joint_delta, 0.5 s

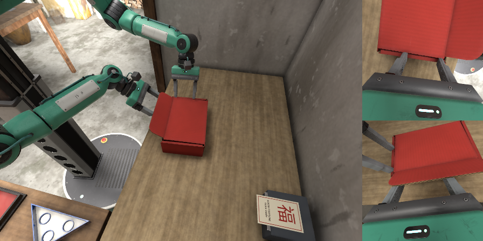R joints 4 11 -60 95 -39 -68 75, 452 -2 99, 77 -5 -64, -7 -100 0, 90. L joints 23 16 -37 76 48 -77 -67, 554 82 87, -3 -41 -91, -100 7 0, 69. Torso joints 903. Base. Camera 597 -500 633, -7 62 -78, 100 7 -3

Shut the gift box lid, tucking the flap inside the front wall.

R521499508489522509490500 L496496494485494510491501 B500500500
